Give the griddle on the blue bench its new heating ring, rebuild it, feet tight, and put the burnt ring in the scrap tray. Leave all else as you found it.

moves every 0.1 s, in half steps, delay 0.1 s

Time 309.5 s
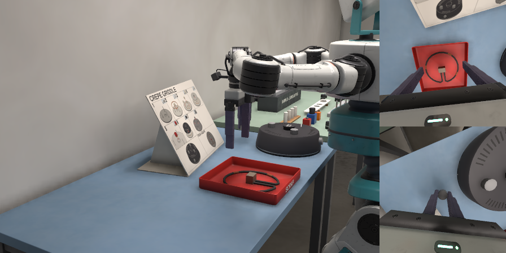C515 R558612675499600500560500420029e632541686 L538597563500600500545500589128e541534488

R537414492499392498500
R564442484499390498500
R587470477499390498500
R599490475499390498500e574494538
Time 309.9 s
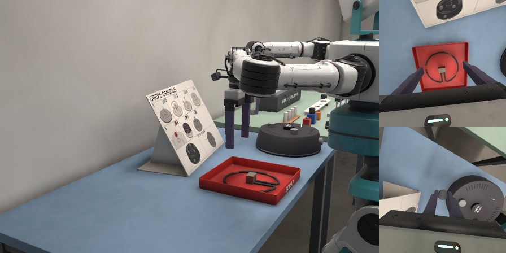C515 R568597672499600500599501489029e639533691 L538597563501600500545500589128e541534488

R601498474499390498500e577494533
R603502473499392496500e573504528
R603504473501392496500e574506524
R603506473499390498500
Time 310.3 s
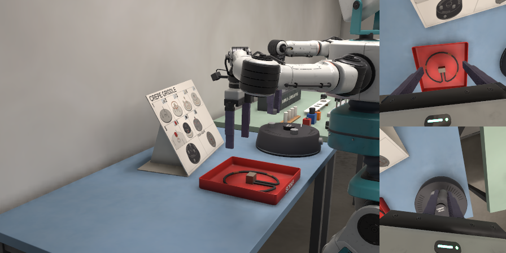C515 R590596667499600500575501566029e657532698 L538597563501600500545500589128e541534488

R601508474499390498500
R597518475499392496500
R585528477501400496500
R552534486499438498500
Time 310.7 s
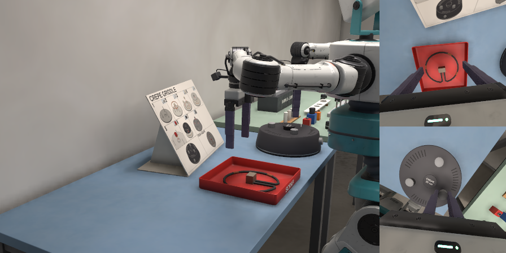C515 R611599662499600500504500600029e673535702 L538597563501600500545500589128e541534488

R518532496
R502522499499498498500
hold
hold
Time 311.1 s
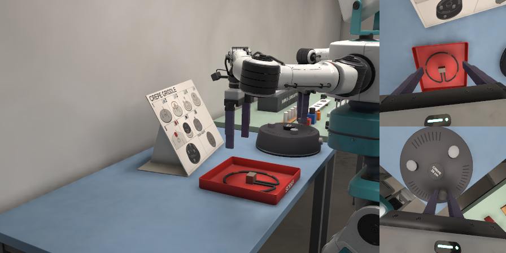C515 R615604660500600500486500599029e678538702 L538597563501600500545500589128e541534488

hold
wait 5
R500506500
R500514500
R500518500
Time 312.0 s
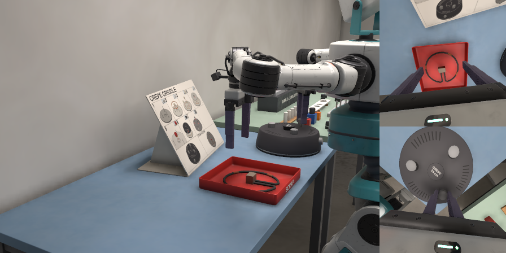C515 R616605660500600500486500599029e678538702 L538597563500600500545500589128e541534488

R499516498
R499510498
hold
hold
R499502498500550500500e502496499
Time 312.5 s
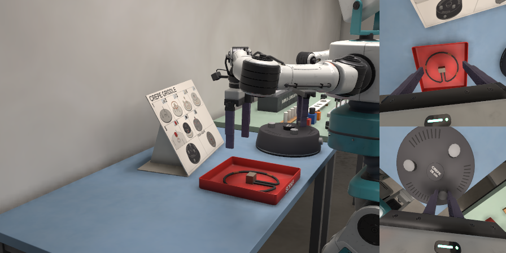C515 R615607661500600500486500599029e678539702 L538597563500600500545500589128e541534488

R499504498500600500500
R499504498498618501500
R499504498498618501500e503500501
R499504498500620500500
